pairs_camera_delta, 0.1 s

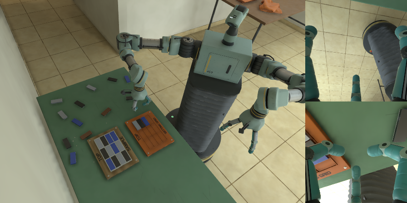R -86 22 1266, -8 65 76, 40 -68 62, 44, tips 0 -30 132, 26 15 132, -26 15 132. L 387 141 910, -8 64 76, -95 -27 13, 142, tips 0 82 147, 71 -41 147, -71 -41 147. Base. Camera 1830, 8 -64 -76

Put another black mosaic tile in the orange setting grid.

R: position x=-16 y=-25 z=+19 rotation rx=+0.9 ry=-7.0 rz=-8.4 grip=+1 thumb thumb_x=+0 thumb_y=-1 thumb_z=+0 index index_x=+0 index_y=+0 index_z=+0 middle middle_x=+0 middle_y=+0 middle_z=+0 | L: position x=+0 y=+0 z=+0 | base forward=+0 left=+0 turn_left=+0.0
